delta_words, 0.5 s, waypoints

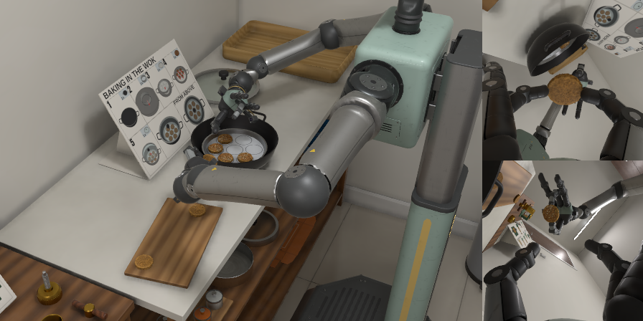R -33 943 1472, -18 1 -98, 69 -71 -13, 62, tips 0 -41 145, 23 102 129, 0 39 146, -23 102 129. L -76 977 1317, 14 38 91, -70 -62 37, 40, tips 0 32 129, 23 -86 142, 0 -25 131, -23 -78 145. Base. Camera 1150, 1 59 81, 100 -1 0

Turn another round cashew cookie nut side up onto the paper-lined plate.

R away 1 close 1t500500500i500500500m500501500r500500500 L right 30 up 32 away 100 tipaway 23 cw 2 tipright 2 close 15t500497500i500496497m500506497 B500500500
